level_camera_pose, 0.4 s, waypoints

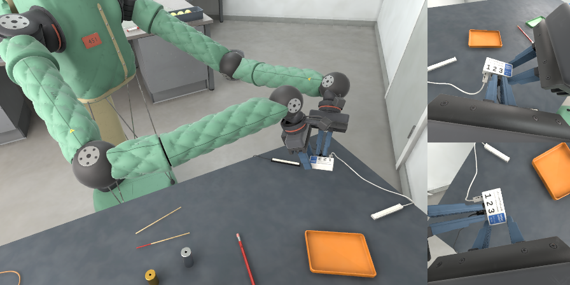R 244 588 576, 39 91 -16, -38 0 -92, 34. L 286 575 597, -28 64 -71, -92 3 39, 9. Camera 1471, -5 65 76, 100 7 0
R561647394539591484462500408034 L571644399472564429408503539009

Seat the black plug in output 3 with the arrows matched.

R561647394539591484462500407029 L572644400472564428408503539024
